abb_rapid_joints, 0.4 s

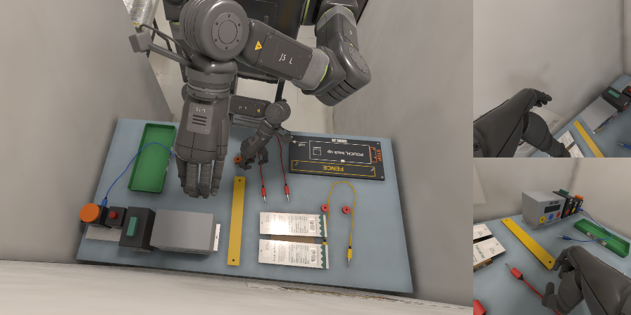R joints 31 -9 -74 89 -17 -114 129, 372 97 57, 33 21 -92, 55 -83 0, 14, tips 17 26 106, 17 67 108, 6 44 74, -10 40 66, -21 39 59. L joints 105 5 -56 64 54 -106 47, 562 12 527, 0 0 -100, -100 0 0, 96, tips 15 12 123, 21 -106 124, 4 -106 125, -13 -107 122, -28 -104 102. Torso joints 347. Base. Camera 728 125 971, -38 -10 -92, -23 97 -1
T_ROB_R: MoveAbsJ [30.5,-8.6,-74.3,89.5,-17.0,-113.8,129.0], vmax, fine, tool0;
T_ROB_R: g_MoveTo 13.9;
T_ROB_R: Set_thumb [17.1,26.5,105.9];
T_ROB_R: Set_index [17.2,67.1,107.9];
T_ROB_R: Set_middle [6.4,43.6,73.8];
T_ROB_R: Set_ring [-9.9,40.2,65.7];
T_ROB_R: Set_little [-21.2,38.8,59.4];
T_ROB_L: MoveAbsJ [104.7,4.6,-55.9,63.9,53.9,-105.5,47.1], vmax, fine, tool0;
T_ROB_L: g_MoveTo 96.0;
T_ROB_L: Set_thumb [15.1,12.0,123.1];
T_ROB_L: Set_index [21.1,-105.7,124.2];
T_ROB_L: Set_middle [4.0,-106.2,125.3];
T_ROB_L: Set_ring [-12.5,-106.9,121.5];
T_ROB_L: Set_little [-28.1,-104.4,102.2];
Set_torso [346.8];
Set_base [0.0,0.0,0.0];

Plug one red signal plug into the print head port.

T_ROB_R: MoveAbsJ [30.5,-8.6,-74.2,89.3,-17.0,-113.7,128.9], vmax, fine, tool0;
T_ROB_R: g_MoveTo 14.3;
T_ROB_R: Set_thumb [16.7,26.6,105.9];
T_ROB_R: Set_index [17.0,67.6,107.6];
T_ROB_R: Set_middle [6.4,43.7,73.7];
T_ROB_R: Set_ring [-9.9,40.2,65.8];
T_ROB_R: Set_little [-21.0,38.9,59.5];
T_ROB_L: MoveAbsJ [104.7,4.6,-55.9,63.8,53.9,-105.5,47.1], vmax, fine, tool0;
Set_base [28.1,55.7,-5.1];
